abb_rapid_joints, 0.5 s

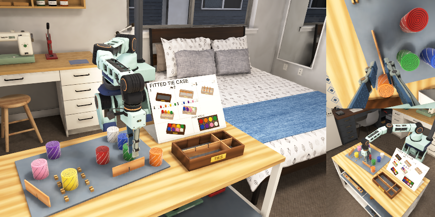R joints 45 87 82 48 -82 86 89, 660 -244 884, 0 0 -100, -100 -7 0, 22. Torso joints 395. Base. Camera 1467 -611 1474, -77 48 -42, 51 86 4
MoveAbsJ [44.8,86.8,81.6,48.4,-81.8,85.8,89.1], vmax, fine, tool0;
g_MoveTo 22.0;
Set_torso [394.9];
Set_base [0.0,0.0,0.0];

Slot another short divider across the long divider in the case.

MoveAbsJ [44.4,88.2,80.4,47.5,-82.0,84.1,88.7], vmax, fine, tool0;
Set_base [-0.1,-0.2,0.0];
